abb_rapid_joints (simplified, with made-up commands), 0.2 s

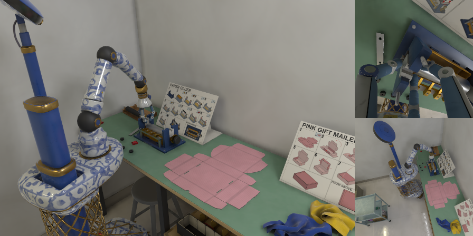R joints -7 31 -4 106 -3 43 111, 511 14 107, 0 -7 -100, -26 -96 7, 32, tips 0 -34 147, 17 10 149, -16 10 148. Torso joints 519. Base. Camera -823 -1084 915, 76 49 -43, 52 -85 -6
MoveAbsJ [-7.1,30.9,-3.9,106.1,-3.2,43.2,111.2], v10, fine, tool0;
g_MoveTo 32.4;
Set_thumb [0.0,-34.0,147.0];
Set_index [17.3,9.6,148.6];
Set_middle [-16.3,9.6,148.4];
Set_torso [518.6];
Set_base [0.0,0.0,0.0];

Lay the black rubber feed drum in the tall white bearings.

g_MoveTo 67.1;
Set_thumb [0.0,-49.8,147.0];
Set_index [35.7,20.3,147.0];
Set_middle [-35.6,20.3,146.9];
